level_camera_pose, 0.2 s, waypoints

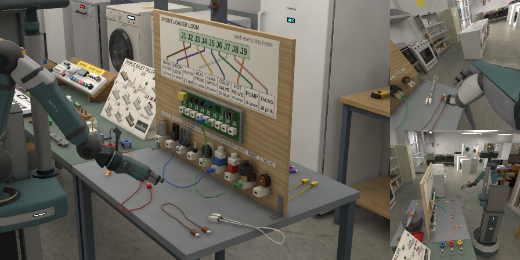R -128 763 1727, 55 58 60, 68 11 -72, 18, tips 15 23 124, 16 70 126, 7 43 74. Base. Camera 995, 0 33 94, 100 1 0
R468691682555558560568511428018t500500500i500500500m500500500 B500500500

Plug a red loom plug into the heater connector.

B499500525
